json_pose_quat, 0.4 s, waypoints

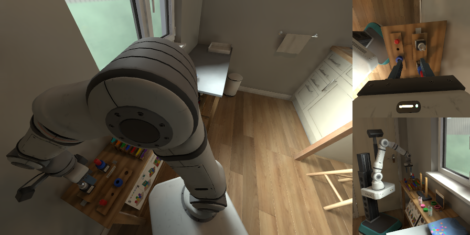R 231 418 150, 0 1 -100, 62 79 1, 48. Base. Camera 0 127 643, 65 -20 -73, -29 -96 0
{"arm": {"position": [0.231, 0.418, 0.150], "rotation": [0.001, -0.327, -0.945, -0.003], "gripper": 0.048}, "base": [0.000, 0.000, 0.000]}

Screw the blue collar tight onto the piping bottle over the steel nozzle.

{"arm": {"position": [0.226, 0.345, 0.060], "rotation": [0.000, -0.327, -0.945, -0.001]}}
